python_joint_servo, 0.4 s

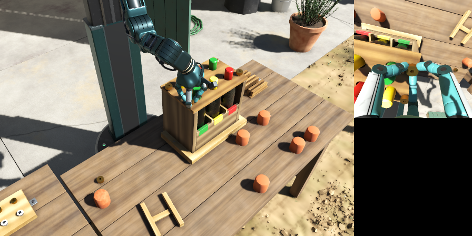R joints 5 29 81 43 -104 105, 540 38 294, 0 3 -100, -12 -99 -3, 20, tips 0 -19 150, 15 9 149, -16 9 149. Torso joints 833. Base. Camera 1212 -408 1037, -60 35 -72, 51 86 0
arm.servo_j([0.084, 0.502, 1.422, 0.749, -1.808, 1.839])
arm.gripper.move(0.020)
arm.move_thumb(0.000, -0.019, 0.150)
arm.move_index(0.015, 0.009, 0.149)
arm.move_middle(-0.016, 0.009, 0.149)
torso.move(0.833)
base.move(0.000, 0.000, 0.000)

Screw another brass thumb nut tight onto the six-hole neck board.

arm.servo_j([0.013, 0.366, 1.659, 0.438, -1.470, 2.498])
arm.gripper.move(0.006)
arm.move_thumb(0.000, -0.014, 0.147)
arm.move_index(0.006, 0.006, 0.145)
arm.move_middle(-0.007, 0.003, 0.145)
